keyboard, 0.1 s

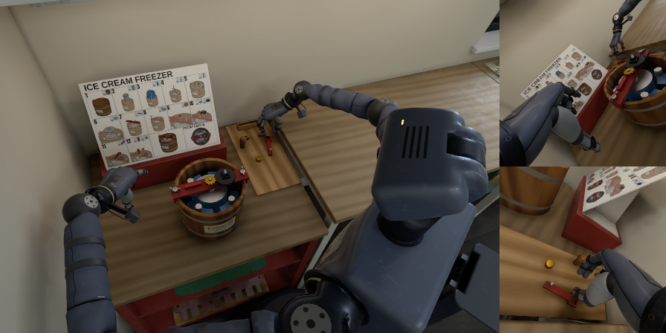R 139 948 950, -3 100 0, -100 -3 -9, 26, tips 15 27 124, 23 67 125, 6 67 125, -10 40 66, -21 39 60. L -266 766 511, 8 94 33, -23 34 -91, 68, tips 15 10 123, 15 -103 124, 6 -43 75, -10 -41 66, -22 -40 59. Base. Camera 1063, 5 78 62, 100 -6 0

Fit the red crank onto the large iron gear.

R> d3 f8 w4 L> x1
